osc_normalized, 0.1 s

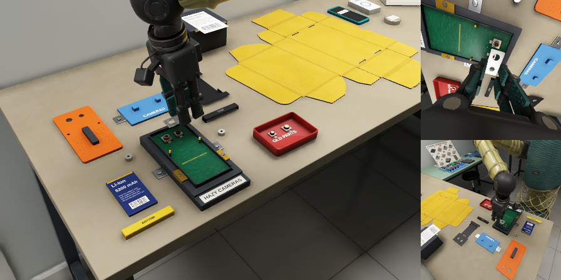R 796 55 72, 3 -18 -98, 99 12 0, 25. Base. Camera 205 328 536, 67 -37 -64, -48 -88 1

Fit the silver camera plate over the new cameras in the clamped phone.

[-0.006, 0.022, -0.040, 0.000, 0.000, 0.000, 0.62, 0.000, 0.000, 0.000]
